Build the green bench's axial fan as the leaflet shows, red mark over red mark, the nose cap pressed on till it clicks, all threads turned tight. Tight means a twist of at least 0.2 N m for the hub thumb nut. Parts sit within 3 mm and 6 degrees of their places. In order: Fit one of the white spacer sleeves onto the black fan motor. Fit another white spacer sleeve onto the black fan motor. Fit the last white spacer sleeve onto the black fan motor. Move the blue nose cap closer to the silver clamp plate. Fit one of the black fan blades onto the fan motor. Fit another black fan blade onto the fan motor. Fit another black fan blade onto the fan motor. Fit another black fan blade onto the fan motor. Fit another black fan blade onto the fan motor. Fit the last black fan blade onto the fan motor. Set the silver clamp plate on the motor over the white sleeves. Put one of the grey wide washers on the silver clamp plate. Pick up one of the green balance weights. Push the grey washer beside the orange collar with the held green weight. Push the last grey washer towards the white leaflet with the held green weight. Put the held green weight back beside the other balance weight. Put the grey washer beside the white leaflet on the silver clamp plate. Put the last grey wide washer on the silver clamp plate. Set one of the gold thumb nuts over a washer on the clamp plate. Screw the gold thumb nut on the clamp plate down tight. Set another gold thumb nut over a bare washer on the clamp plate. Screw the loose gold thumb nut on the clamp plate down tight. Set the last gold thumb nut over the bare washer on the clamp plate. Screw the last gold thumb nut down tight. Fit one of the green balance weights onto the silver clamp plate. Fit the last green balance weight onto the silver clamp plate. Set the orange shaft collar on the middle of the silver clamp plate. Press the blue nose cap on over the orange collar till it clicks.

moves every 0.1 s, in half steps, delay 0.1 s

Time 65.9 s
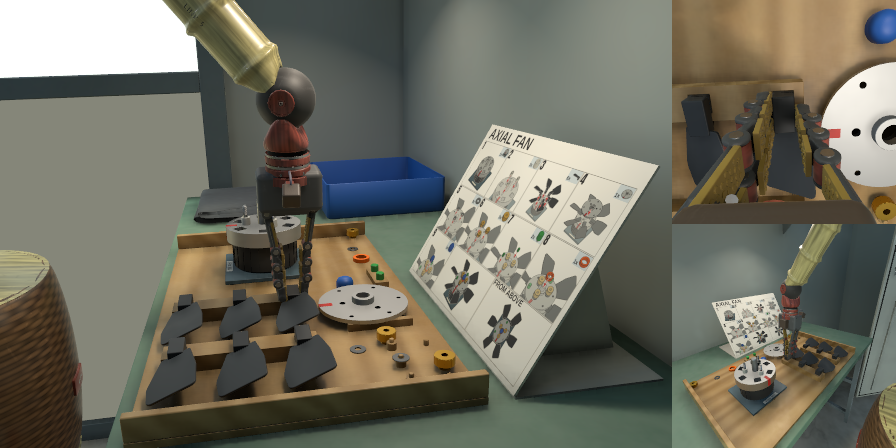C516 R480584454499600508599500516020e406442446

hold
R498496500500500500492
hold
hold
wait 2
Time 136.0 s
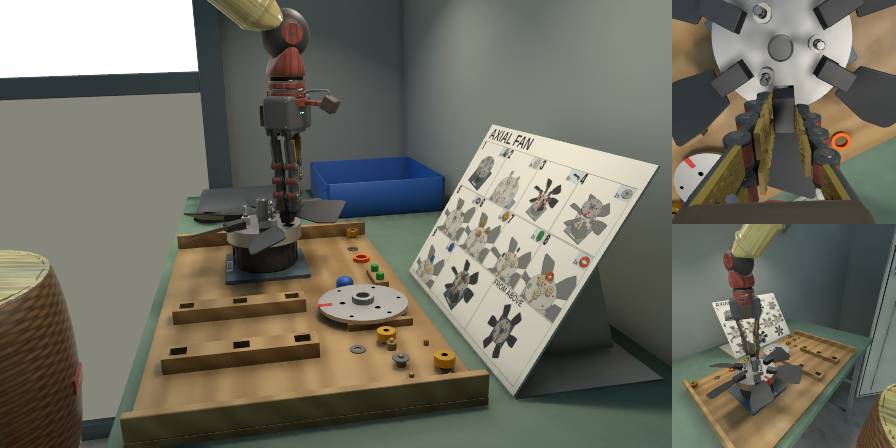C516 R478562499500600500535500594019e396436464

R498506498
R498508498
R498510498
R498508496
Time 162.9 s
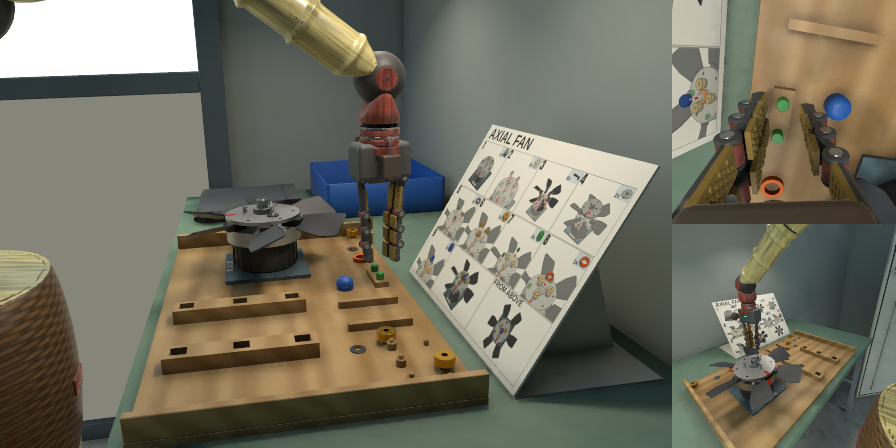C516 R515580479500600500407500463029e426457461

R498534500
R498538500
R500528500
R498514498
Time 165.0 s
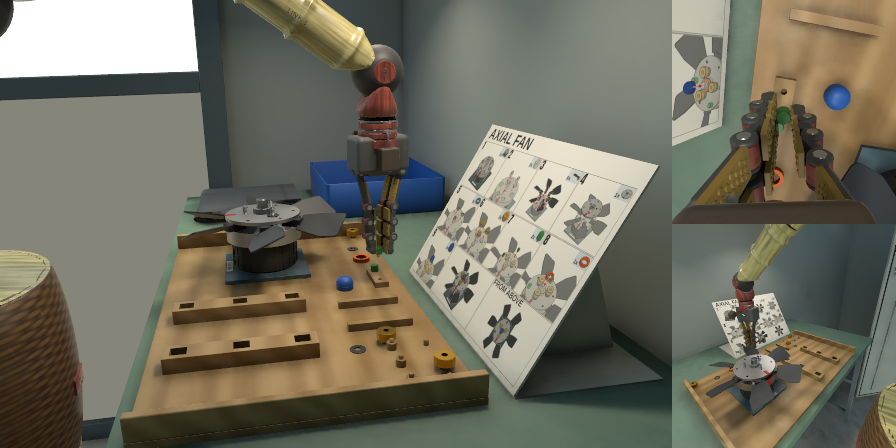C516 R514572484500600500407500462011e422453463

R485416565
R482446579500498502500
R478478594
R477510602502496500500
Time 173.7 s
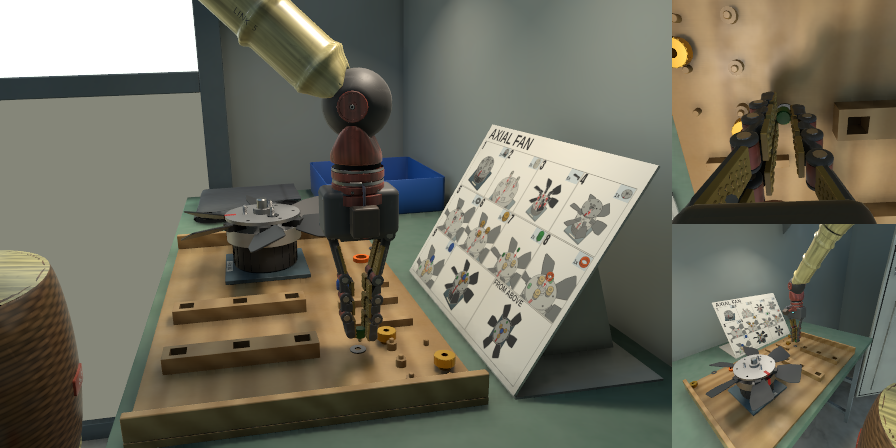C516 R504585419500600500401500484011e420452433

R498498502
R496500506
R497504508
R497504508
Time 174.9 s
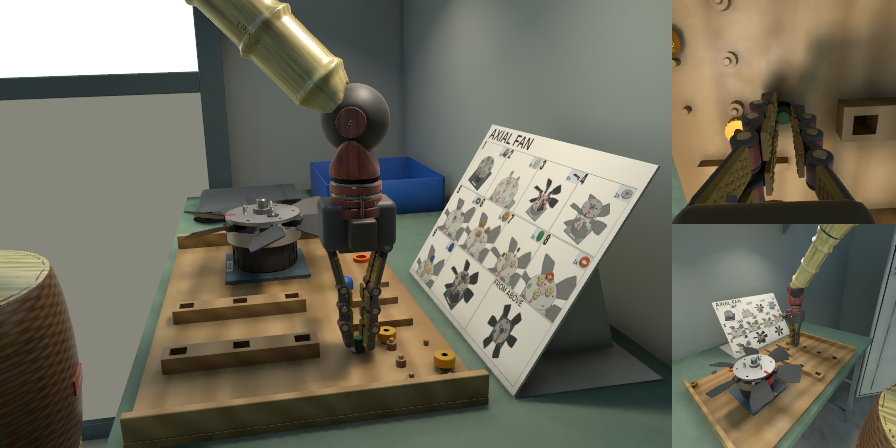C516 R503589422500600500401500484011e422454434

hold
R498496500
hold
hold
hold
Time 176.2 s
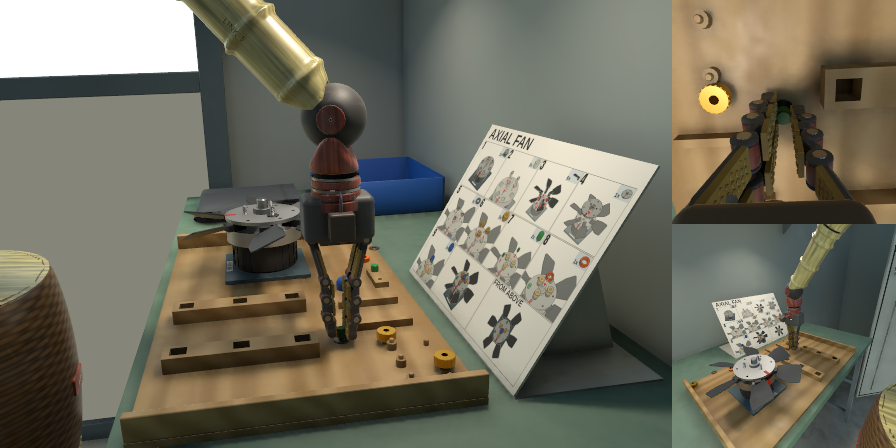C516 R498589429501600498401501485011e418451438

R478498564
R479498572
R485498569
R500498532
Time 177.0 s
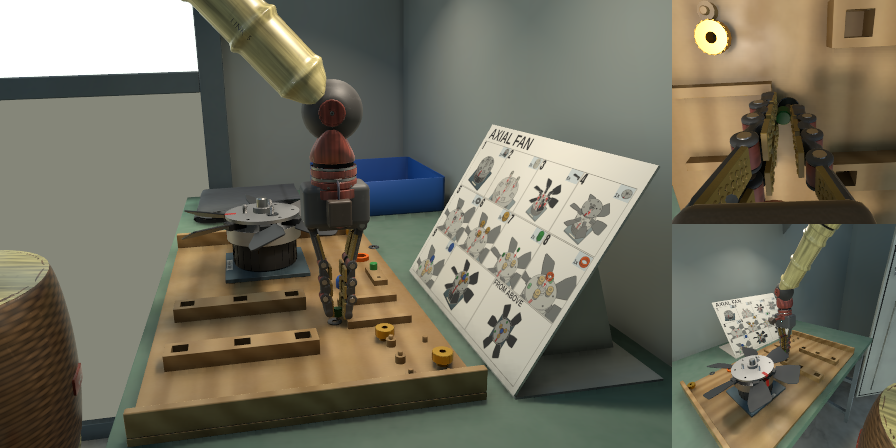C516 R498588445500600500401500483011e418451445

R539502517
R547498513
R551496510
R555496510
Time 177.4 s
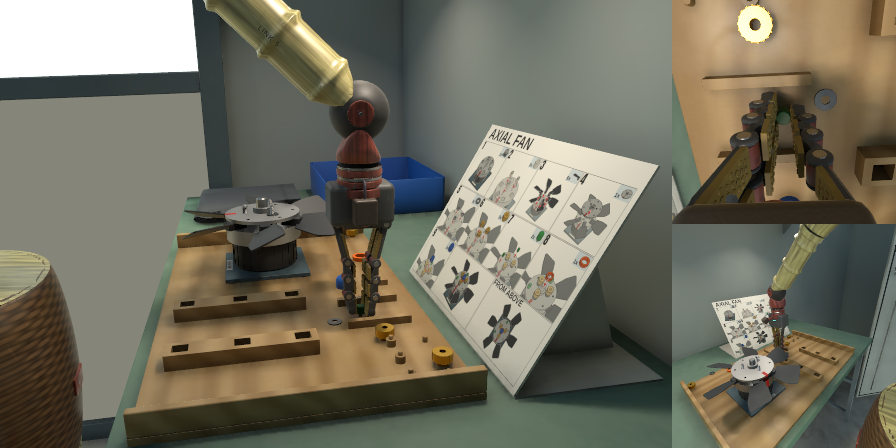C516 R507589448499600500401499483011e423454446

R555496510
R553496510
R547496509
R539498507
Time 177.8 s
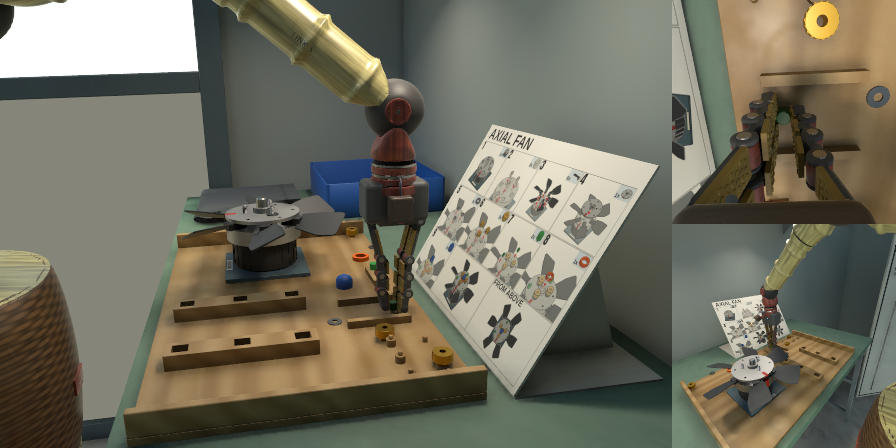C516 R519589450499600500401499483011e430461447

R528496504
R516496503
R506496502
hold
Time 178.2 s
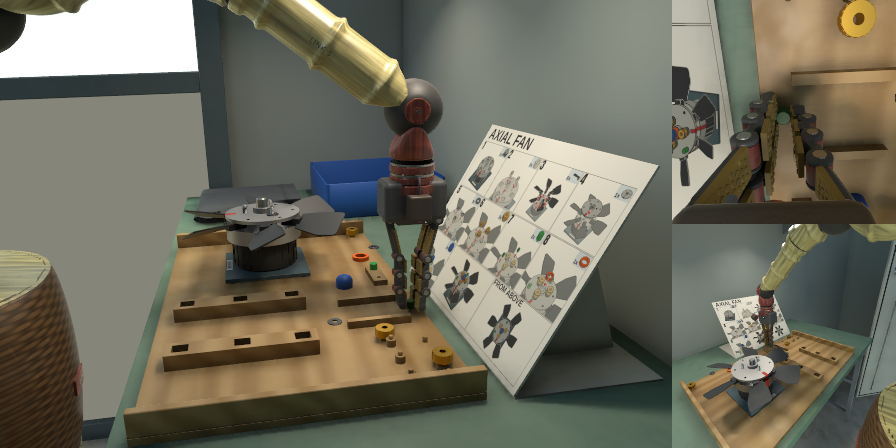C516 R525589451500600500401500483011e434464448

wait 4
R498496498
hold
hold
hold
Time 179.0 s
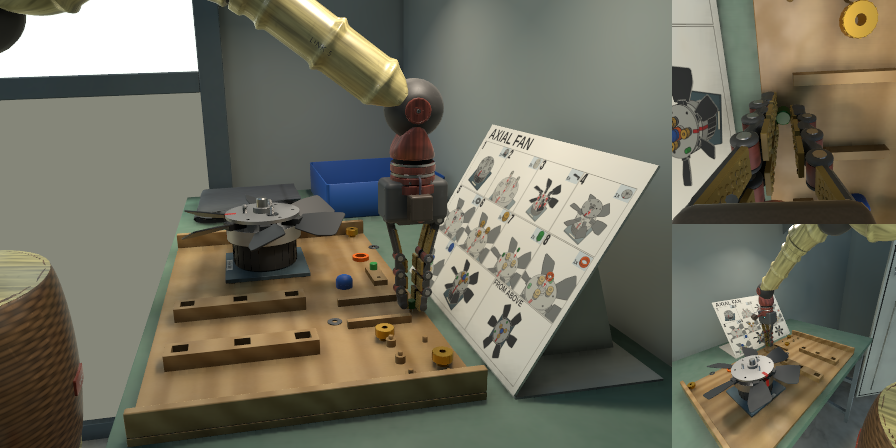C516 R525589451500600500401500483011e434465448

R506498502
R514498505
R518498505
R514496503
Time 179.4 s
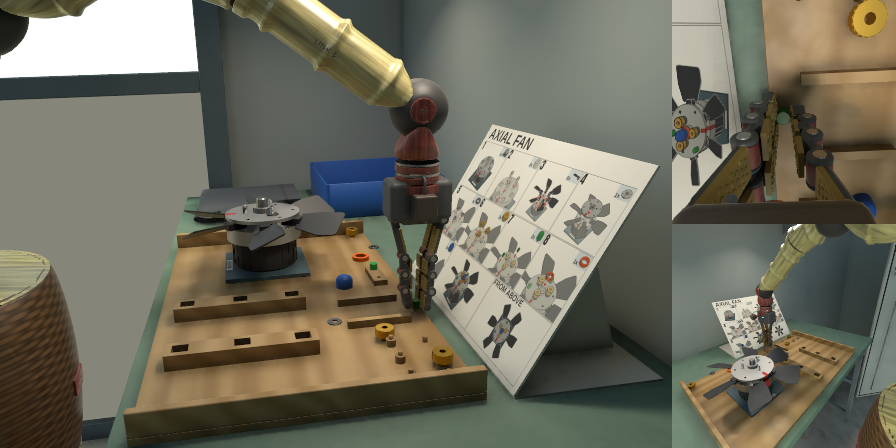C516 R527589451500600500401500483011e436466448

R506494502
R498490500
R496484500
R498480498
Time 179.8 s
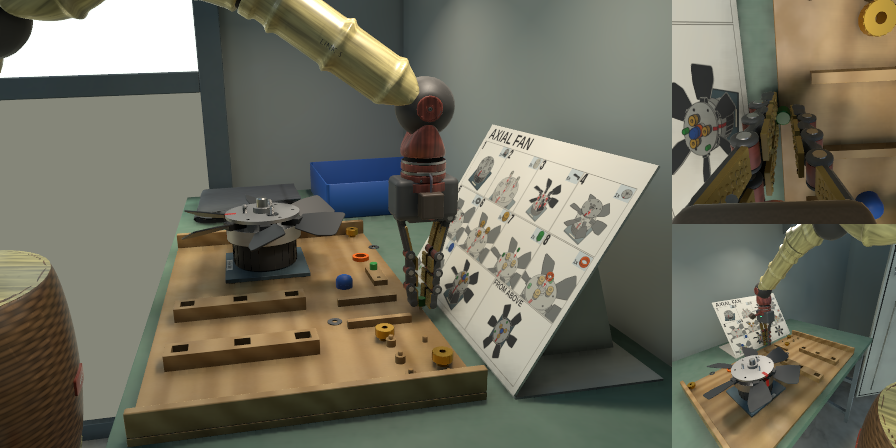C516 R529588452500600500401500483011e437467448

R499476490
R501476482
R501482484
hold
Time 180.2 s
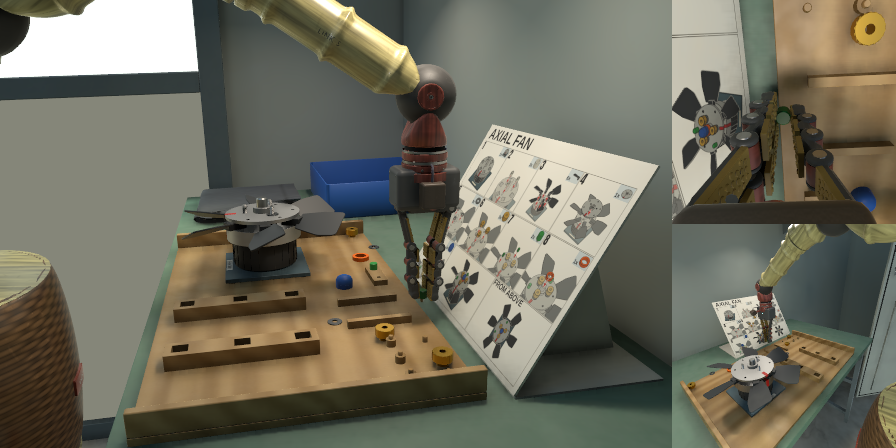C516 R529584449500600500401500483011e435465447

hold
hold
hold
hold
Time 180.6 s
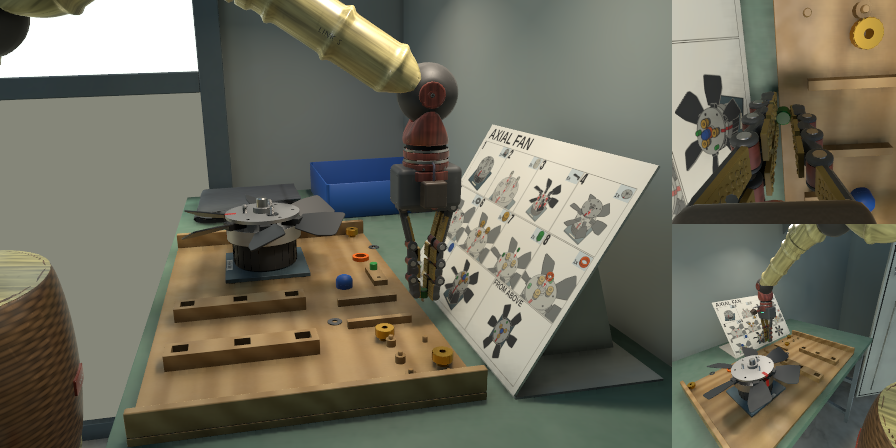C516 R529584449500600500401500483011e435465447

R481492491
R464486478
R443478464
R427474453
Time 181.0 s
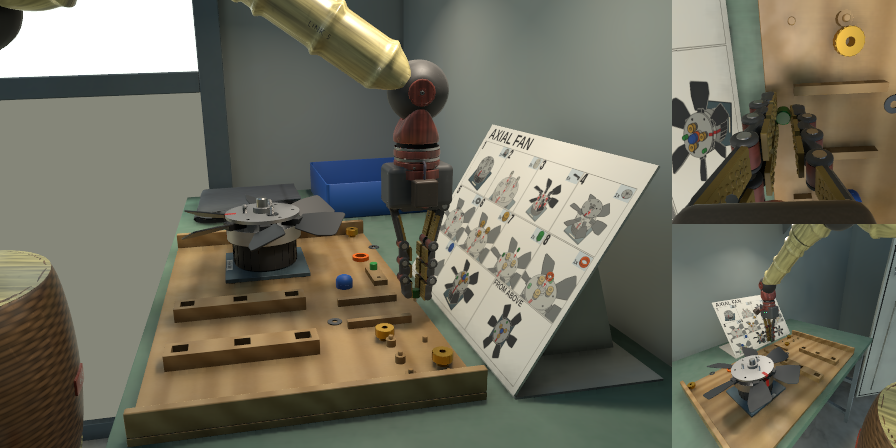C516 R524583446500600500401500483011e433462446

R418472446
R416474446
R418476448
R425482453
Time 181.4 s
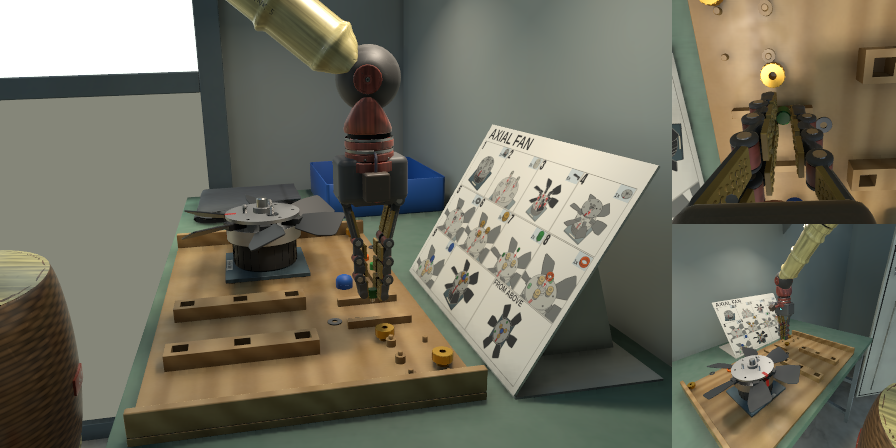C516 R507577434501600500401501483011e420451441

R447498466
R471514482
R490514495
hold
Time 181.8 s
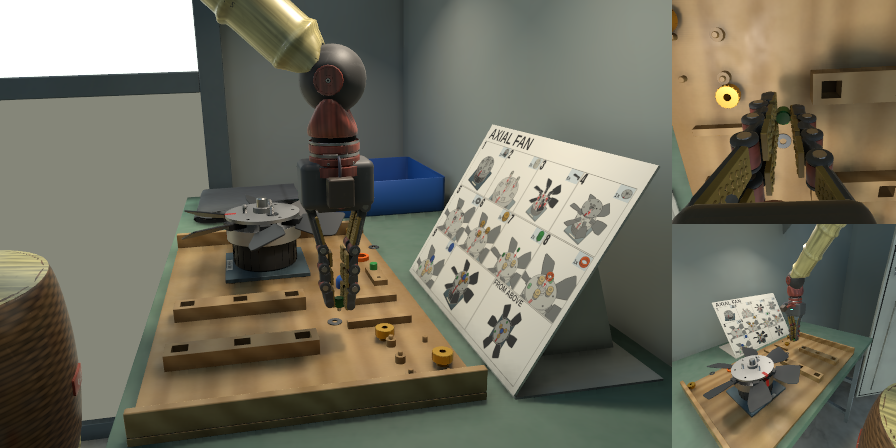C516 R497579428500600500401500483011e413446438

hold
hold
hold
hold
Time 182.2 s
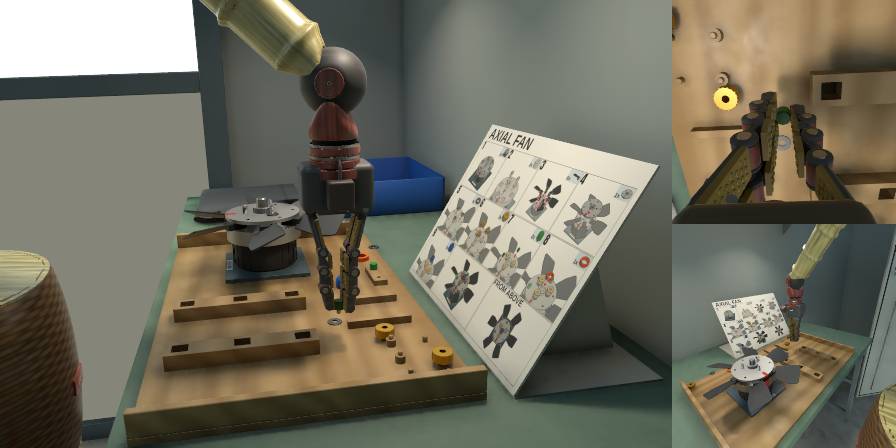C516 R497578428500600500401500483011e413446438

R499498516500482500500
R500498532500464500500
R499498542500444500500
R499500542500428500500
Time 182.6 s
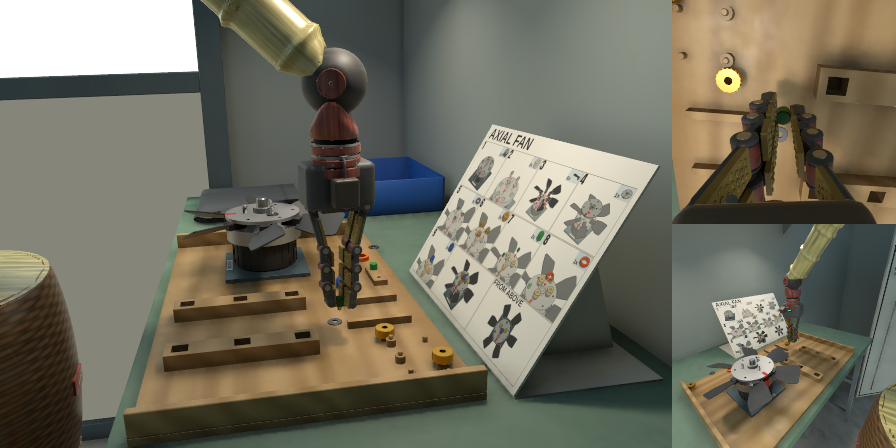C516 R498579432500600500406500465011e414446439

R501506542502420500500
R501512540502424500500
R500522526502450500500
R497526510500480500500
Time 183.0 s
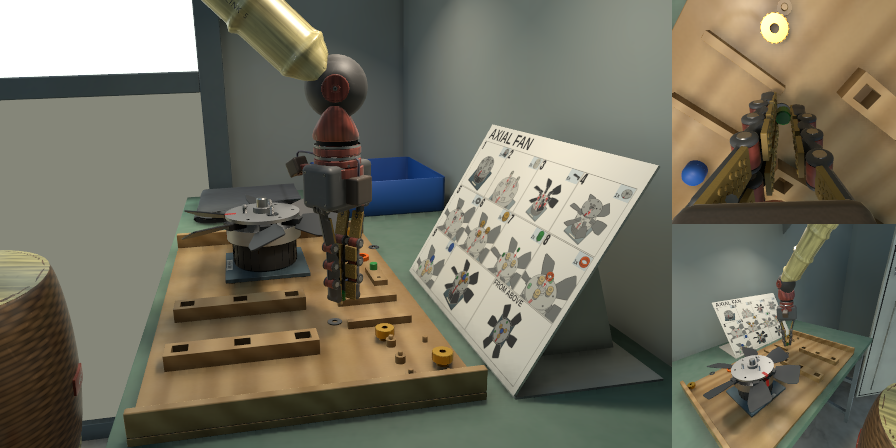C516 R498582442500600500440500420011e415448443

R496516500500494500500
hold
hold
R498496500
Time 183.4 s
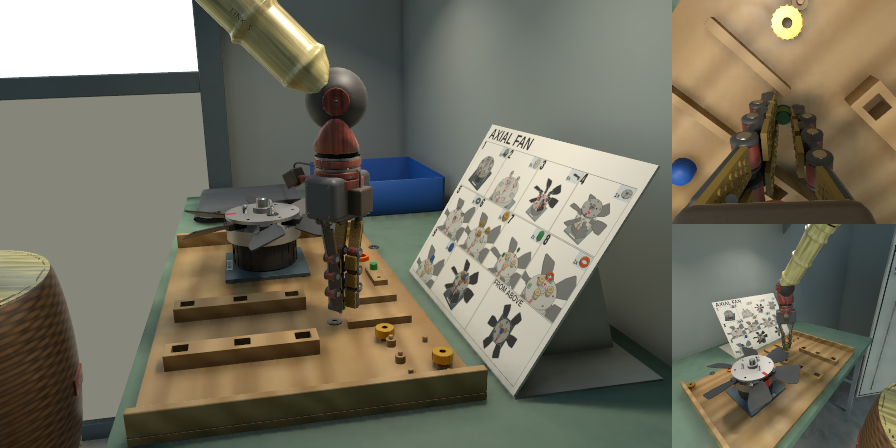C516 R498585442500600500443500418011e416449443

hold
R496500502
R492502505
R490504505
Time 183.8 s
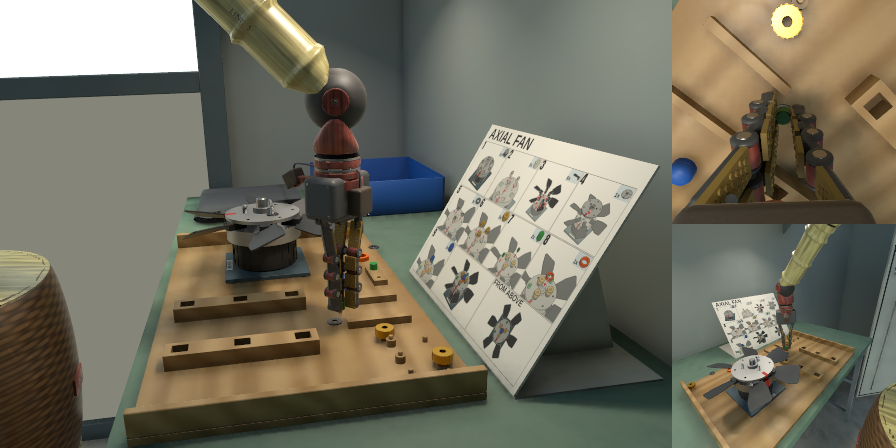C516 R498585442500600500443500418011e416449444

R490504505
R492504507
R492504507
R494504502
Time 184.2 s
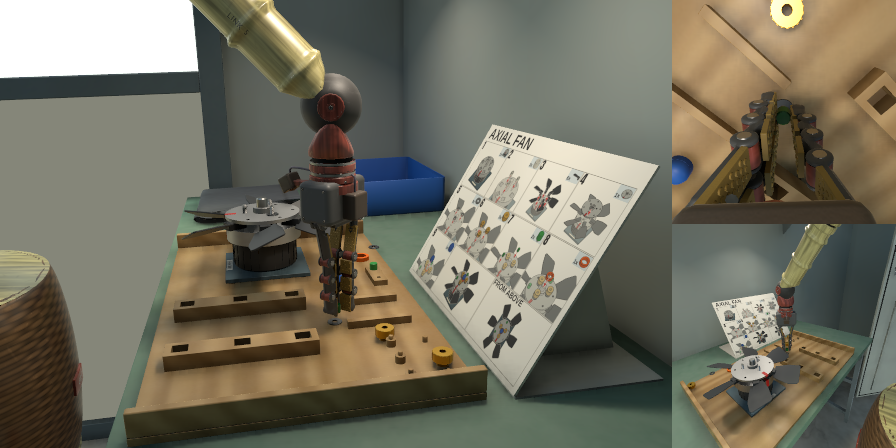C516 R496587443500600500443500418011e416449444

R496506500
R498508500
R498510500
R498508500
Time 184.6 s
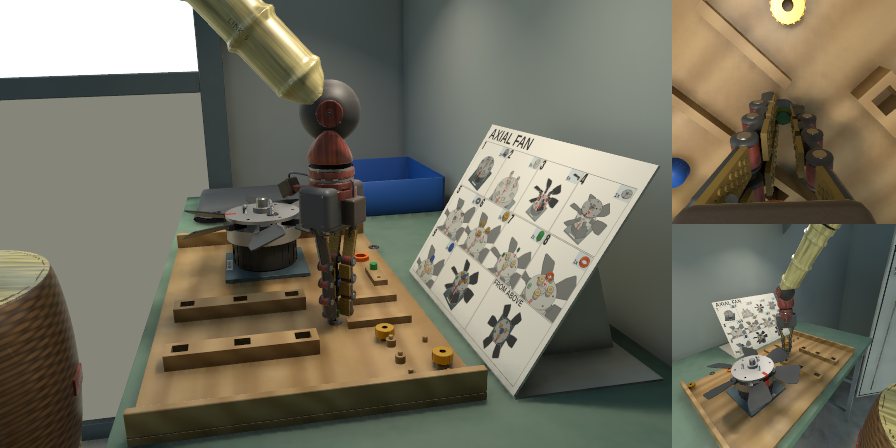C516 R496589443500600500443500418011e417450444

R498508500
R498496500
hold
hold
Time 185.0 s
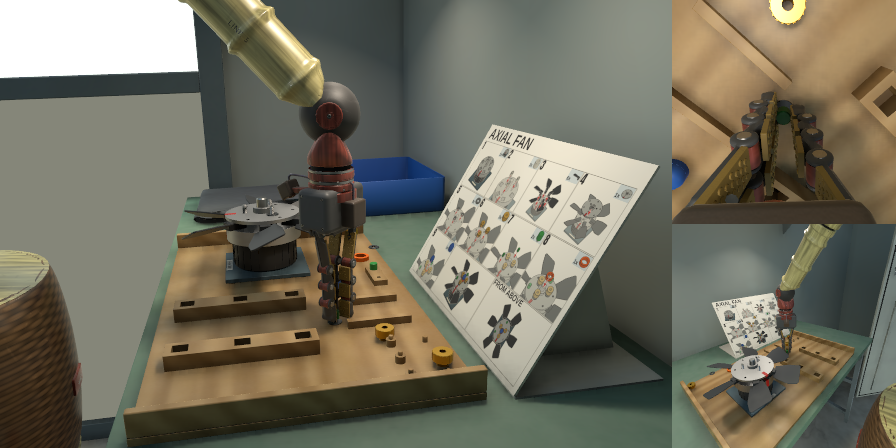C516 R496589444500600500443500418011e417450444

hold
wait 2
R502498506
R507498512
R513498515
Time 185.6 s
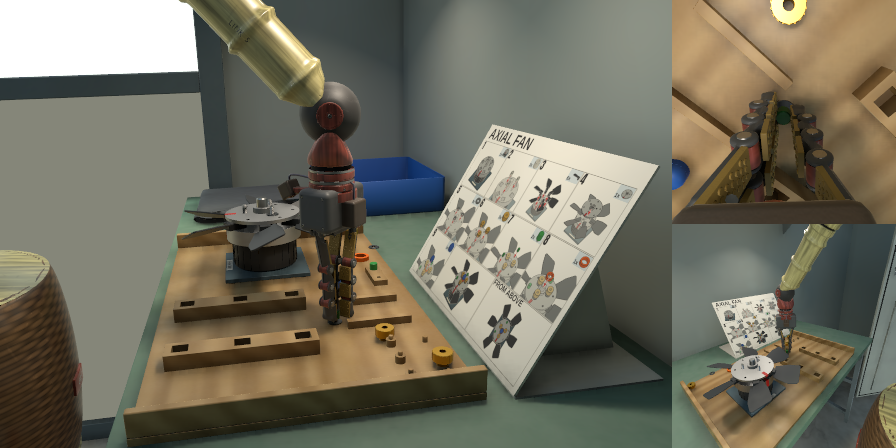C516 R496589444500600500443500418011e417450445

R517498515
R521498513
R527498510
R535498508
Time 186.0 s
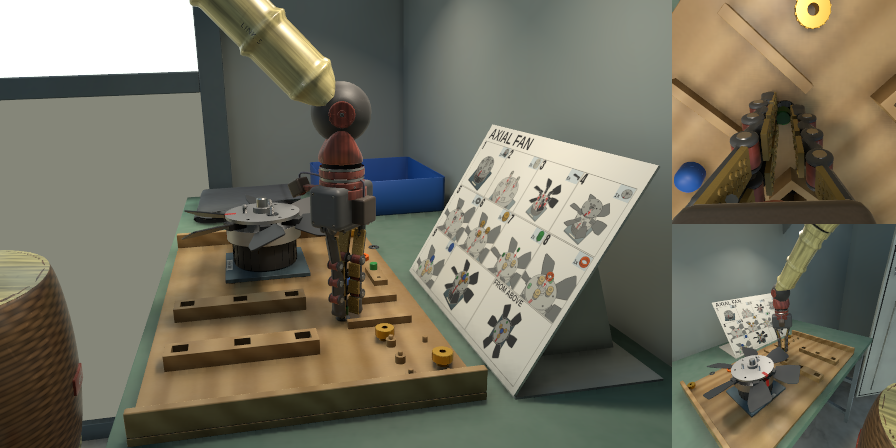C516 R500589447499600499443499418011e420452446

R543498509
R549498509
R553498508
R553498510
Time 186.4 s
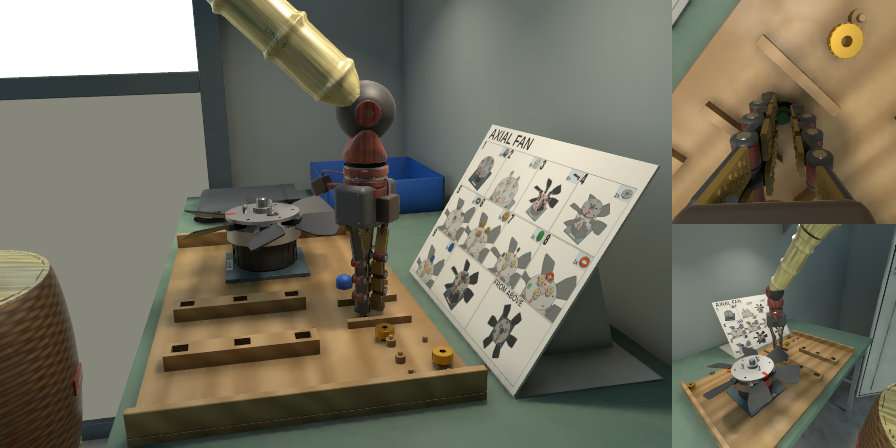C516 R511589449499600500443499418011e427458447

R551498510
R547496509
R537496507
R525496506
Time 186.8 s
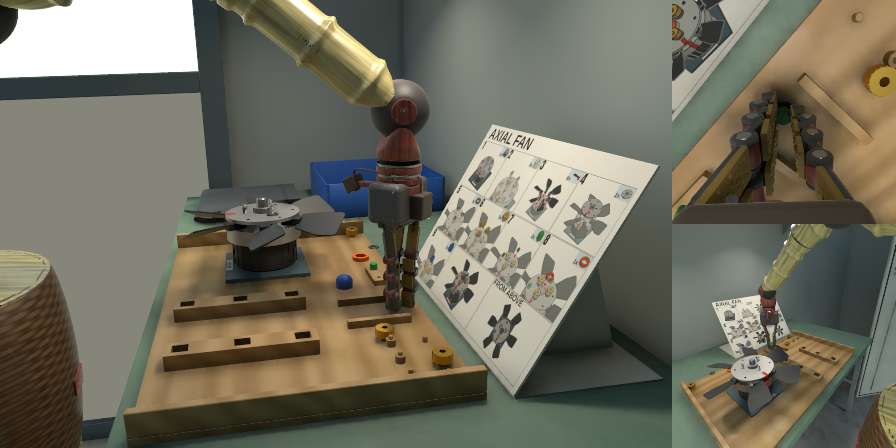C516 R521589451499600500443499418011e432463448

R516498505
hold
hold
hold
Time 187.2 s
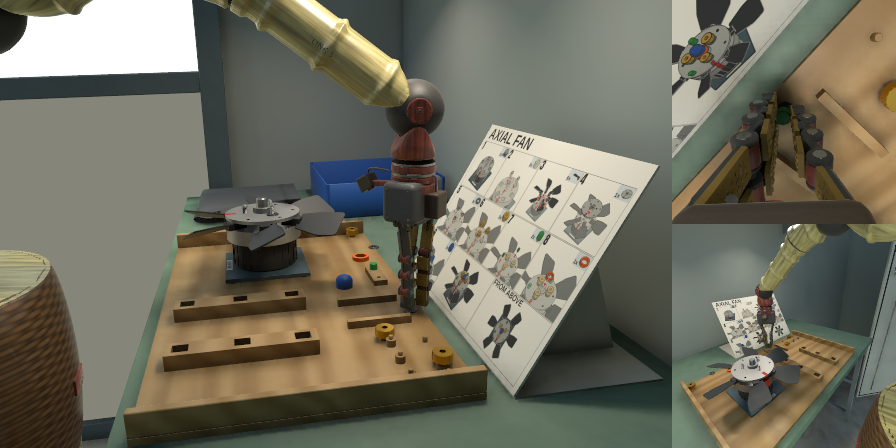C516 R525589452500600500443500418011e435465449

R506496502
R514496503
R516498505
R514496505
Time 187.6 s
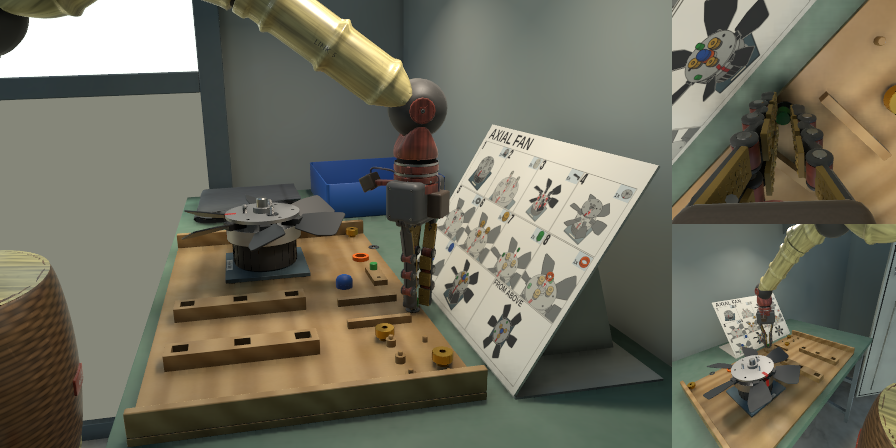C516 R527589453499600500443499418011e437467449

R504494504
R498490500
R496484500
R498480498
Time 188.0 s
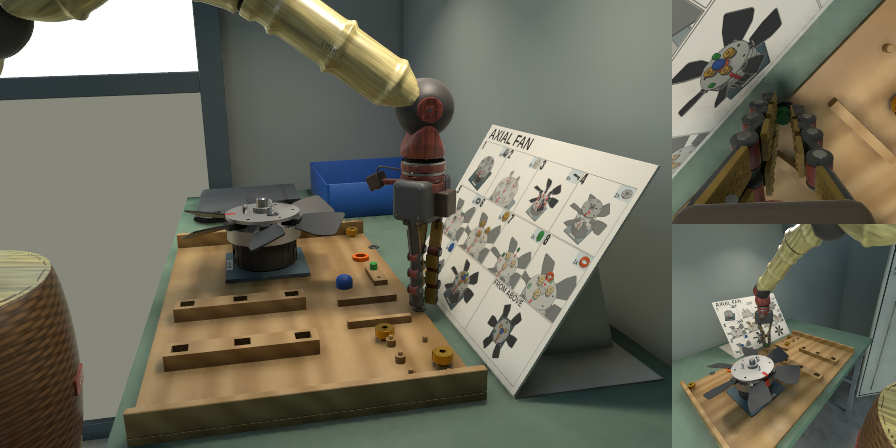C516 R529589453500600500443500418011e437467449

R508476493
R515476489
R509484491
hold
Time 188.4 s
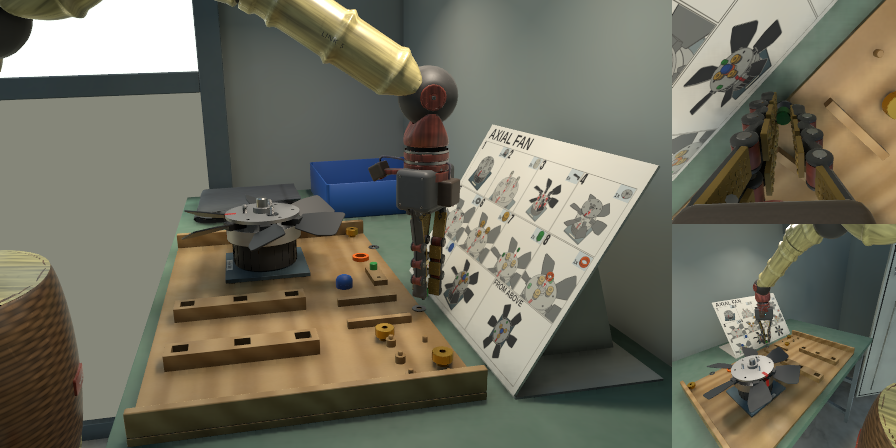C516 R531584452500600500443500418011e437467448

hold
R498494500
R498496502
R491494513500502500500
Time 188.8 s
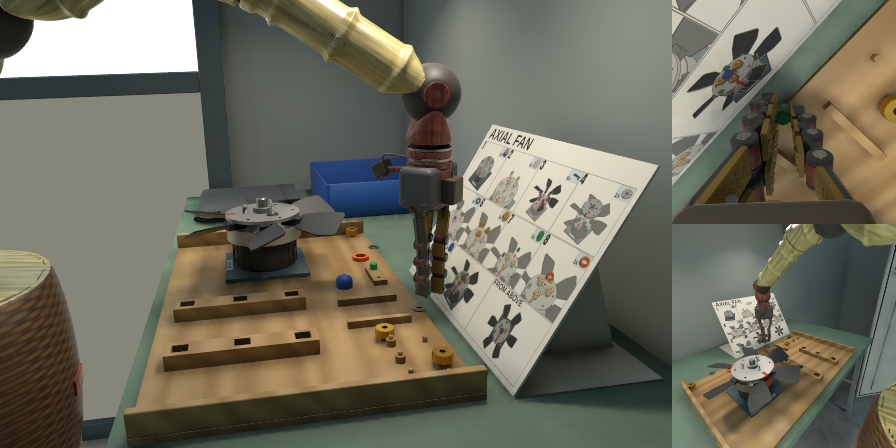C516 R531584451500600500443500418011e437466448

R482492529500506498500
R471486550500510498500
R463482567500514500500
R457480577500518502500
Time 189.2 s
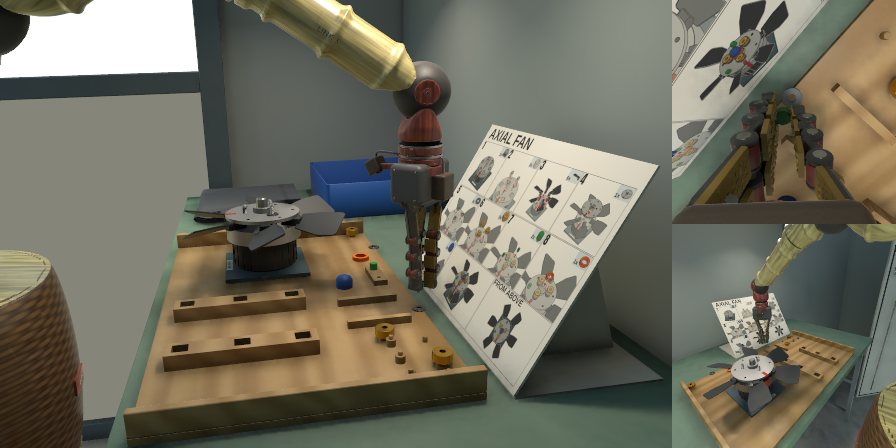C516 R528583458501600500439500421011e434463451

R455482579500520500500
R457488575500518500500
R463492567502516500500
R475508542502510502500
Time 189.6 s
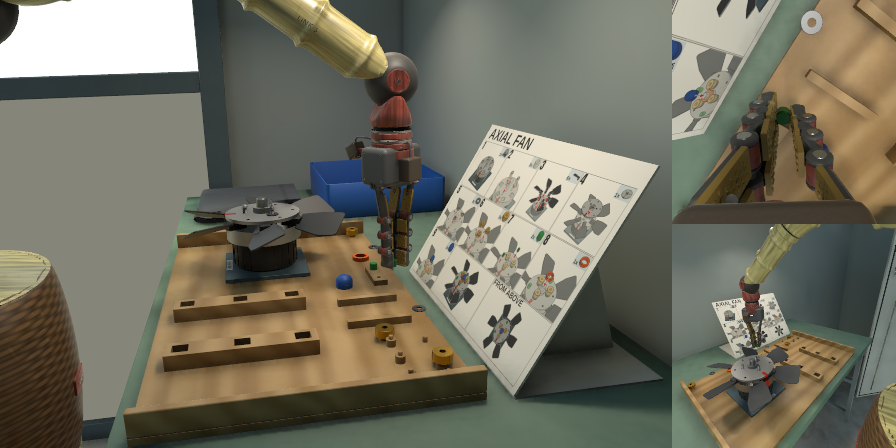C516 R519580474501600499429500430011e428458459

R487520517502504502500
R496516502
R500502498
hold
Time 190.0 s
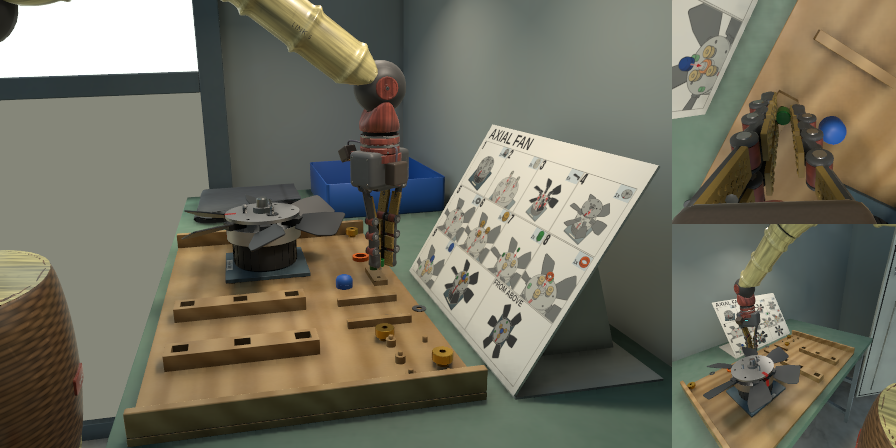C516 R515583481500600500426500433011e427459462

hold
hold
R498502500
R496506502
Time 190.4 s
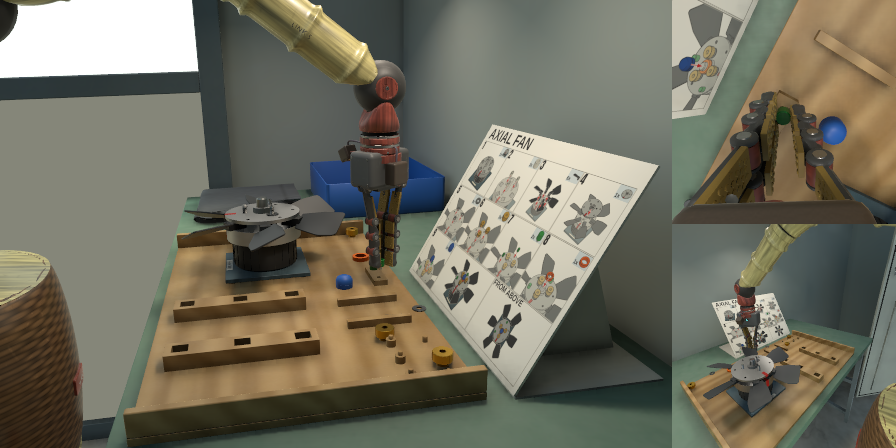C516 R515583481500600500426500433011e427459462

R494508504
R494506504
R496504502
R498502498
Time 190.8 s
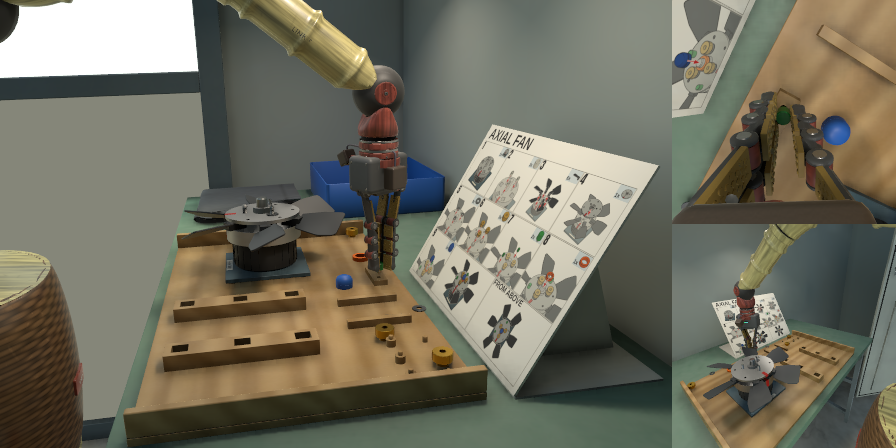C516 R515585482500600500426500433011e428459462

R498504498
R498506498
R500508498
R500508498
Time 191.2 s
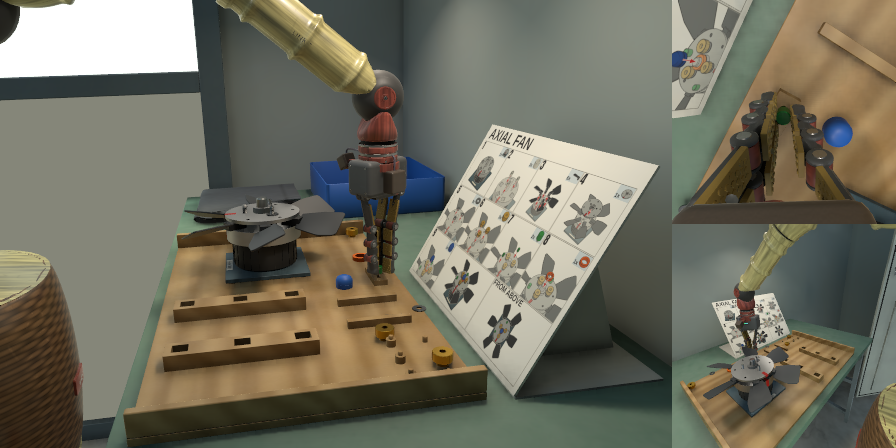C516 R515587482500600500426500433011e428460463

R498506498
hold
hold
hold
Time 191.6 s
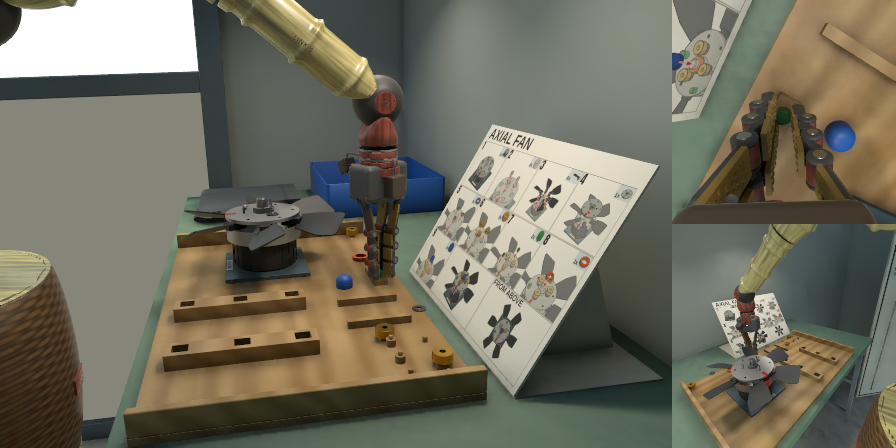C516 R515589482500600500426500433011e429461463

R498496498500502500510
hold
hold
hold
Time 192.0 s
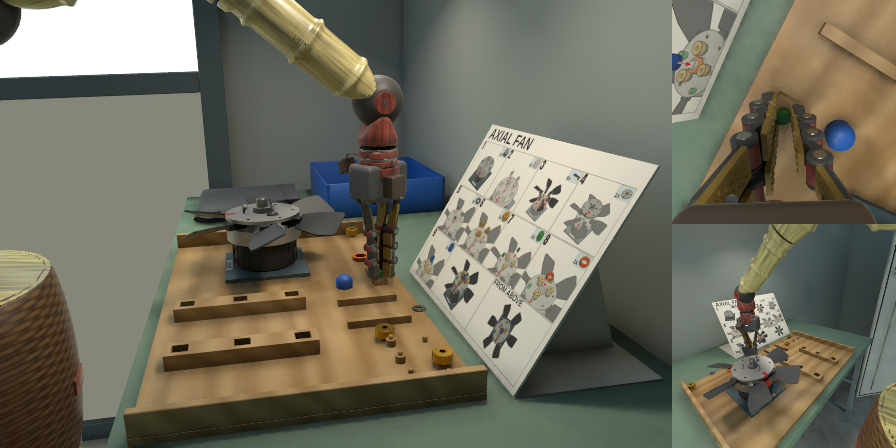C516 R515589482500600500425500434012e429461463

hold
hold
hold
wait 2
R500478498
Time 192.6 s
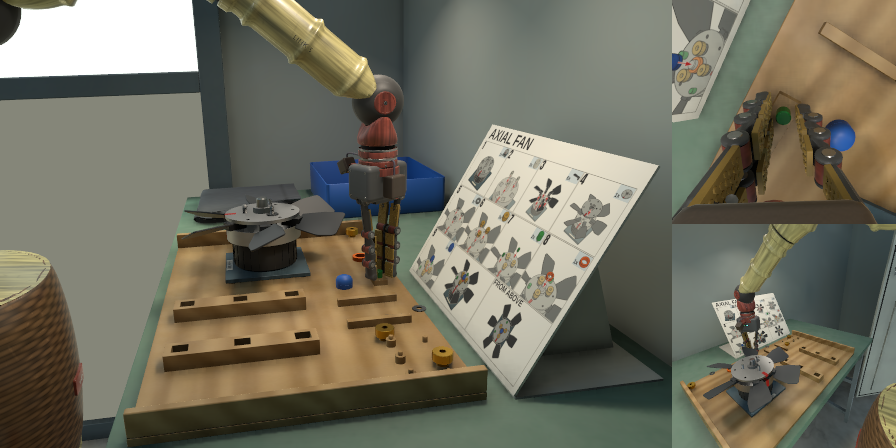C516 R515589482500600500425500434021e429461463

R500456498500498500503
R500430496500492498500
R501424490502482498500
R510448477504454498500
